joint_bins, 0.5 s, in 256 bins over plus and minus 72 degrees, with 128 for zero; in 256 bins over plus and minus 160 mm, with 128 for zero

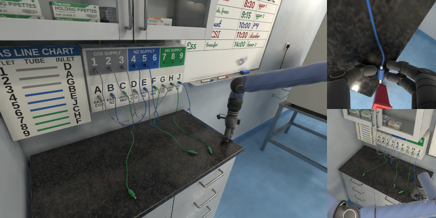R joints 115 66 -134 101 -71 6 -165, 656 -597 3, -6 -2 -100, 28 -96 0, 22, tips 0 -23 159, 15 21 160, -15 22 160. Torso joints 685. Base. Camera 367 320 644, 60 -64 -47, -70 -71 7

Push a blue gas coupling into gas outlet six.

128 128 128 128 128 128 128 10 128 133 128 128 122 128 128 122 128 128 128 128 128
